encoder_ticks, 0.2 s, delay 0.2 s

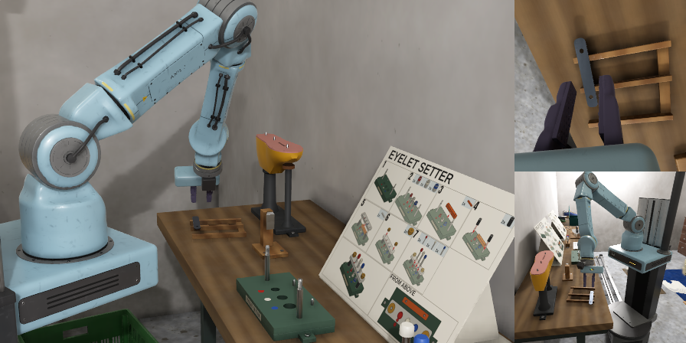R joints 15 52 36 118 60 -10 76, 549 166 881, 29 37 -88, 79 -61 0, 26. Torso joints 582. Base. Camera -543 -1035 1341, 71 67 -24, 69 -73 1
2216,2644,2460,3392,2731,1933,2912,26,582,0,0,2048

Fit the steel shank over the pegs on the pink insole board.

2244,2703,2500,3389,2703,1863,2942,26,582,0,0,2048
